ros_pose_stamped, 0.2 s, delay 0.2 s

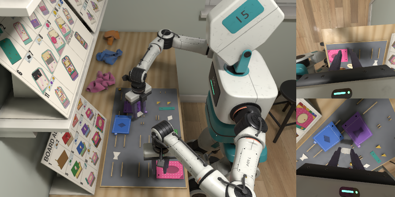R 478 -47 873, 1 -1 -100, -73 -68 0, 39. L 377 305 922, 0 0 -100, 100 9 0, 33. Base. Camera 417 828 1863, 1 -70 -71, -100 -2 1
right_pose: {position: {x: 0.4781, y: -0.0471, z: 0.8727}, orientation: {x: 0.916, y: -0.401, z: 0.004, w: 0.001}}
right_gripper: {position: 0.0391}
left_pose: {position: {x: 0.3766, y: 0.3052, z: 0.9224}, orientation: {x: 0.674, y: 0.739, z: 0.000, w: 0.003}}
left_gripper: {position: 0.0325}
base: {forward: 0.0000, left: 0.0000, turn_left: 0.000}

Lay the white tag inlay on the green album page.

right_pose: {position: {x: 0.3852, y: 0.0252, z: 0.8672}, orientation: {x: 0.806, y: -0.592, z: -0.001, w: 0.002}}
right_gripper: {position: 0.0312}
left_pose: {position: {x: 0.3766, y: 0.3051, z: 0.9224}, orientation: {x: 0.674, y: 0.739, z: 0.001, w: 0.003}}
